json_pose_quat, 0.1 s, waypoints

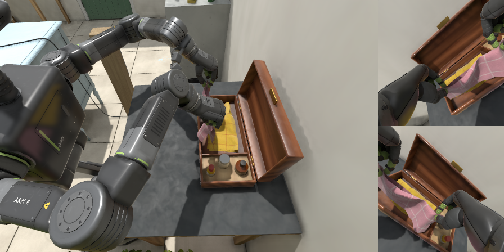R 576 17 171, 5 3 -100, 99 10 5, 0, tips 18 38 124, 21 54 125, 6 44 69, -10 40 61, -21 40 54. L 576 207 170, 5 -3 -100, -99 10 -5, 0, tips 19 -39 124, 21 -55 126, 6 -44 74, -10 -40 66, -22 -39 59. Base. Camera 518 -359 670, -2 59 -81, 100 -1 -4
{"right": {"position": [0.576, 0.017, 0.171], "rotation": [0.007, 0.669, 0.743, 0.027], "gripper": 0.000, "thumb": [0.018, 0.038, 0.124], "index": [0.021, 0.054, 0.125], "middle": [0.006, 0.044, 0.069], "ring": [-0.010, 0.040, 0.061], "little": [-0.021, 0.040, 0.054]}, "left": {"position": [0.576, 0.207, 0.170], "rotation": [0.006, -0.670, 0.742, -0.028], "gripper": 0.000, "thumb": [0.019, -0.039, 0.124], "index": [0.021, -0.055, 0.126], "middle": [0.006, -0.044, 0.074], "ring": [-0.010, -0.040, 0.066], "little": [-0.022, -0.039, 0.059]}, "base": [0.000, 0.000, 0.000]}

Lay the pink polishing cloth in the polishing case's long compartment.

{"right": {"position": [0.583, 0.016, 0.143], "rotation": [-0.015, 0.670, 0.742, 0.014], "thumb": [0.018, 0.041, 0.124], "index": [0.021, 0.052, 0.124], "little": [-0.020, 0.040, 0.054]}, "left": {"position": [0.582, 0.207, 0.142], "rotation": [-0.014, -0.671, 0.741, -0.016], "thumb": [0.020, -0.040, 0.124], "index": [0.021, -0.052, 0.124], "middle": [0.006, -0.044, 0.075], "little": [-0.021, -0.039, 0.059]}, "base": [0.000, 0.001, 0.001]}
